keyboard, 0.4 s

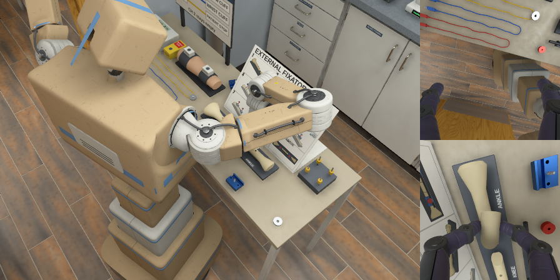R 158 1116 764, 1 100 0, -93 1 -38, 21, tips 0 -19 146, 0 19 146. L -310 889 1073, 0 100 0, 82 0 -57, 126, tips 0 75 146, 0 -74 147. Base. Camera 1215, 0 82 57, 100 0 0

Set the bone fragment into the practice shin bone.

R> a34 w60 q13 x14 L> a1
